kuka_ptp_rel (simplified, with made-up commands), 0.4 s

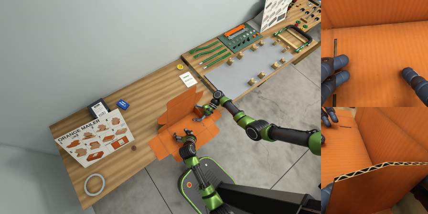R joints 20 19 55 53 -108 -31, 574 -173 847, 49 80 -34, 86 -40 31, 66, tips 0 -41 145, 12 41 147, -12 43 146. L joints -18 -2 95 44 -66 64, 532 -2 845, 58 -18 -79, -34 -94 -4, 70, tips 0 46 146, 12 -42 146, -12 -41 147. Torso joints 677. Base. Camera 480 323 1885, 27 -31 -91, -69 -73 5

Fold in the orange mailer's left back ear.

R: PTP_REL {A1 0.20, A2 -0.03, A3 -0.10, A4 -0.09, A5 -0.01, A6 -0.63}
R: GRIP(71.5)
R: SET_thumb({thumb_x 0.0, thumb_y -1.4, thumb_z 0.1})
R: SET_index({index_x 0.0, index_y 2.0, index_z 0.6})
L: PTP_REL {A1 21.59, A2 12.74, A3 -20.15, A4 15.76, A5 -29.34, A6 -31.96}
L: GRIP(69.9)
L: SET_thumb({thumb_x 0.0, thumb_y -1.1, thumb_z -0.2})
